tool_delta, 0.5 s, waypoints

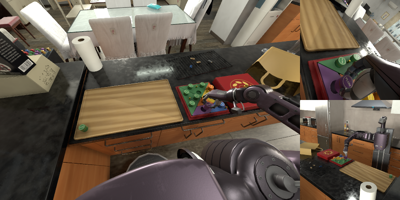R 311 466 292, 0 100 0, -64 0 76, 25, tips 13 17 105, 21 55 106, 6 56 105, -9 35 47, -18 35 43. Base. Head -19 56. Camera 546, 0 83 56, 100 0 0

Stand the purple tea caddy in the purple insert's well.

R501502500500500500485t502514497i499491498m500495498r500500500l500500500 B500500500
